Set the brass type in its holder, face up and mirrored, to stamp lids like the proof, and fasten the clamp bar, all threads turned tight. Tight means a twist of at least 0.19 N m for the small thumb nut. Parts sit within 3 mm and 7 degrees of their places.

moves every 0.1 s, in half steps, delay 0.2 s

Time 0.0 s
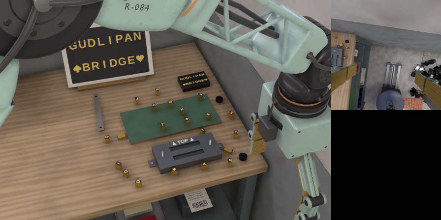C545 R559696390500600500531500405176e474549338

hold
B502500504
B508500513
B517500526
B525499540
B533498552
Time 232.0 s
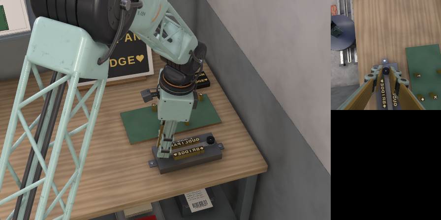C545 R500755468485599499495500600023e476588394

hold
hold
R500500500500498500500
R498502501503484498500
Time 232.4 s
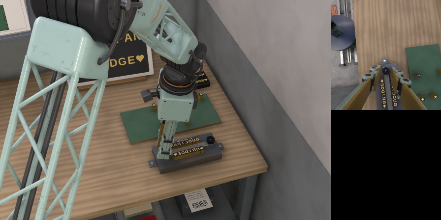C545 R500755468485599499495500600031e476588394

R497504499507466495500
R494502499509446492500
R496500501508430487500
R497500499507420485500
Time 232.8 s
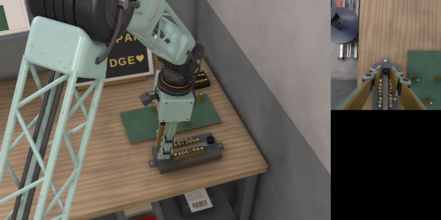C545 R500756468487599500478497597031e476588393

R500500500505422487500
R500500500504436488500
R500500500502452492469
R500500500501474494500
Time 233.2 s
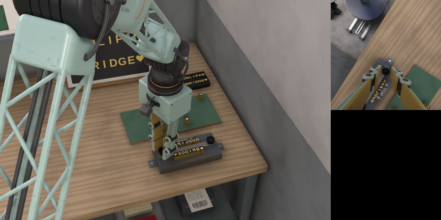C545 R499756468496600500428497570031e471586393

R500500500501492497500
hold
hold
hold
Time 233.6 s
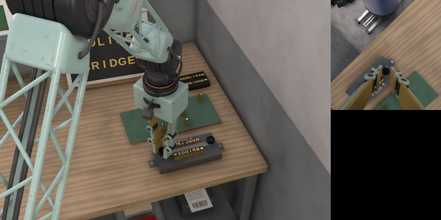C545 R499756468500600501417500556024e469585393

R500498500498502501500
R500498500498522501500
R500498500500546500500
R500498500500564500500
R500498500500574500500
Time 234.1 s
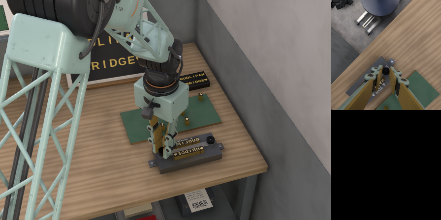C545 R499756468499600500421500562024e469585393

R500498500500578500500
R500498500500580500500
R500498500500580500500
R500498500500580500500
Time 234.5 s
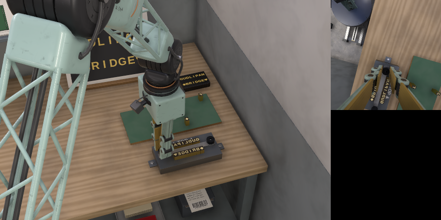C545 R499756468500600500464500593024e469585393

R500498500500578500500
R500498500500578500500
R500498500500580500500
R500498500500580500500
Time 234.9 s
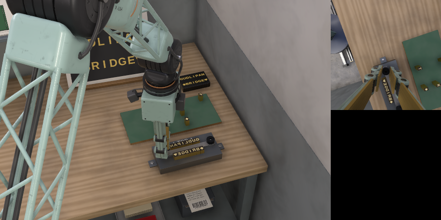C545 R499756468500600500523500597024e469585393

R500498500501580502500
R500498500501580502500
R500498500500580500500
R500498500498580501500
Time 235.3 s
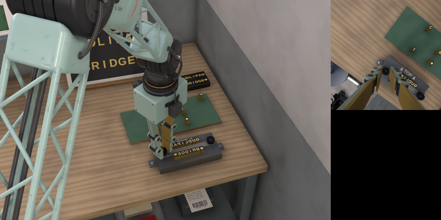C545 R499756468500600500574500567024e469585393

R500498500498578501500
R500498500501578502500
R500498500500580500500
R500498500500580500500
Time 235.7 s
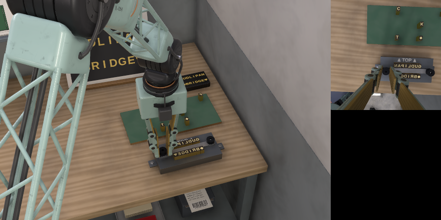C545 R499756468500600500599500513024e469585393

R500498500500580500500
R500498500501580502500
R500498500500580500500
R500498500500580500500
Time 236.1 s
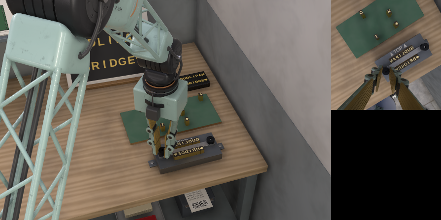C545 R499756468500600500589500454024e469585393

R500498500501578502500
R500498500500578500500
R500498500500580500500
R500498500500580500500
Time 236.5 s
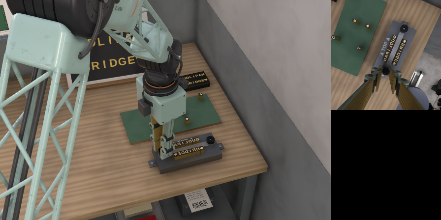C545 R499756468500600500548500412024e469585393

R500498500500580500500
R500498500500578500500
R500498500500580500500
R500498500500580500500
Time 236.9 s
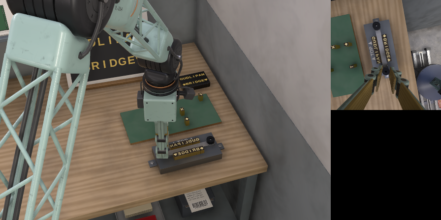C545 R499756468500600500489500401024e469585393

R500498500500580500500
R500498500501578502500
R500498500500578500500
R500498500500580500500
